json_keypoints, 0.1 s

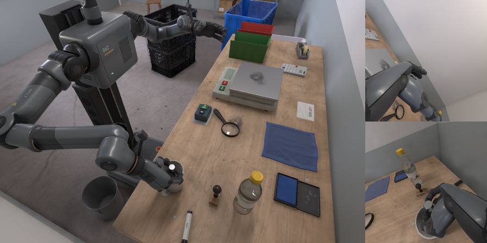R 575 -355 115, 19 74 -65, 82 -49 -31, 4, tips 15 30 107, 25 58 109, 6 45 63, -14 43 56. L 494 202 341, 42 -89 15, -91 -41 12, 96, tips 17 13 122, 29 -106 124, 6 -107 125, -18 -107 121. Camera 746 -636 696, -30 61 -73, 91 41 -3
{"right": {"points": [552.3, -443.5, 193.1, 565.0, -349.3, 118.8, 584.9, -361.2, 111.1], "thumb": [15.3, 30.3, 107.3], "index": [24.9, 57.9, 109.0], "middle": [5.6, 44.5, 63.2], "ring": [-13.6, 43.4, 56.2]}, "left": {"points": [443.1, 309.1, 322.8, 441.4, 178.2, 347.8, 546.4, 225.5, 333.8], "thumb": [16.8, 12.6, 122.0], "index": [29.1, -105.9, 123.5], "middle": [5.6, -106.9, 124.6], "ring": [-18.0, -107.0, 121.0]}}

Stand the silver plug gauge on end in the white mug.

{"right": {"points": [552.3, -443.6, 192.5, 562.4, -348.0, 119.1, 587.2, -362.8, 109.6], "thumb": [16.3, 25.3, 107.3], "index": [25.9, 64.9, 109.0], "middle": [5.6, 44.5, 65.2], "ring": [-13.6, 42.4, 58.2]}, "left": {"points": [443.3, 308.7, 322.8, 441.6, 177.8, 347.8, 546.6, 225.1, 333.8]}}
